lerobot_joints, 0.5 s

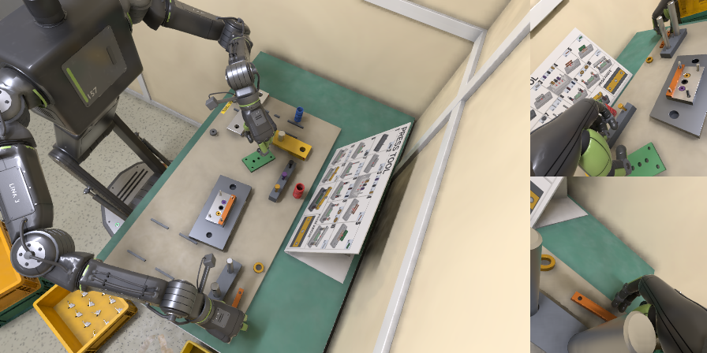R joints 62 40 -66 57 64 -46 13, 659 -328 31, -1 3 -100, 100 8 0, 24, tips 15 28 125, 24 66 125, 6 66 125, -10 40 66, -21 39 60. L joints 53 38 -52 112 47 -80 32, 497 110 140, 0 0 -100, -89 45 0, 14, tips 17 -26 107, 17 -68 108, 7 -43 74, -10 -40 66, -21 -39 60. Torso joints 476. Base. Camera 719 -380 972, -16 44 -88, 89 46 7
{"right_j1.pos": 62.0, "right_j2.pos": 40.1, "right_j3.pos": -65.9, "right_j4.pos": 57.4, "right_j5.pos": 63.5, "right_j6.pos": -46.3, "right_j7.pos": 12.7, "right_grip.pos": 25, "right_thumb_x.pos": 14.7, "right_thumb_y.pos": 27.6, "right_thumb_z.pos": 124.7, "right_index_x.pos": 23.6, "right_index_y.pos": 66.4, "right_index_z.pos": 125.1, "right_middle_x.pos": 6.4, "right_middle_y.pos": 66.4, "right_middle_z.pos": 125.0, "right_ring_x.pos": -9.6, "right_ring_y.pos": 40.2, "right_ring_z.pos": 66.0, "right_little_x.pos": -21.2, "right_little_y.pos": 39.0, "right_little_z.pos": 59.7, "left_j1.pos": 52.9, "left_j2.pos": 37.9, "left_j3.pos": -52.0, "left_j4.pos": 112.3, "left_j5.pos": 47.1, "left_j6.pos": -79.7, "left_j7.pos": 31.7, "left_grip.pos": 15, "left_thumb_x.pos": 16.7, "left_thumb_y.pos": -26.3, "left_thumb_z.pos": 106.6, "left_index_x.pos": 17.1, "left_index_y.pos": -67.6, "left_index_z.pos": 108.2, "left_middle_x.pos": 6.5, "left_middle_y.pos": -43.2, "left_middle_z.pos": 73.9, "left_ring_x.pos": -10.1, "left_ring_y.pos": -40.0, "left_ring_z.pos": 66.1, "left_little_x.pos": -21.0, "left_little_y.pos": -38.7, "left_little_z.pos": 60.0, "t1.pos": 475.9, "forward.pos": 0.0, "left.pos": 0.0, "turn_left.pos": 0.0}

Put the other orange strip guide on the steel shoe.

{"right_j1.pos": 61.0, "right_j2.pos": 39.6, "right_j3.pos": -65.9, "right_j4.pos": 56.5, "right_j5.pos": 63.3, "right_j6.pos": -45.2, "right_j7.pos": 12.4, "right_grip.pos": 25, "right_thumb_x.pos": 14.8, "right_thumb_y.pos": 27.4, "right_thumb_z.pos": 124.7, "right_index_x.pos": 23.8, "right_index_y.pos": 66.2, "right_index_z.pos": 124.6, "right_middle_x.pos": 6.0, "right_middle_y.pos": 65.9, "right_middle_z.pos": 124.9, "right_ring_x.pos": -9.7, "right_ring_y.pos": 39.7, "right_ring_z.pos": 66.0, "right_little_x.pos": -21.0, "right_little_y.pos": 38.8, "right_little_z.pos": 60.0, "left_j1.pos": 52.9, "left_j2.pos": 37.8, "left_j3.pos": -52.0, "left_j4.pos": 112.3, "left_j5.pos": 47.1, "left_j6.pos": -79.6, "left_j7.pos": 31.6, "left_grip.pos": 15, "left_thumb_x.pos": 16.7, "left_thumb_y.pos": -26.4, "left_thumb_z.pos": 106.6, "left_index_x.pos": 17.1, "left_index_y.pos": -67.6, "left_index_z.pos": 108.1, "left_middle_x.pos": 6.5, "left_middle_y.pos": -43.9, "left_middle_z.pos": 73.4, "left_ring_x.pos": -10.1, "left_ring_y.pos": -40.0, "left_ring_z.pos": 65.9, "left_little_x.pos": -20.8, "left_little_y.pos": -38.6, "left_little_z.pos": 60.1, "t1.pos": 475.9, "forward.pos": -0.2, "left.pos": 0.1, "turn_left.pos": 0.0}
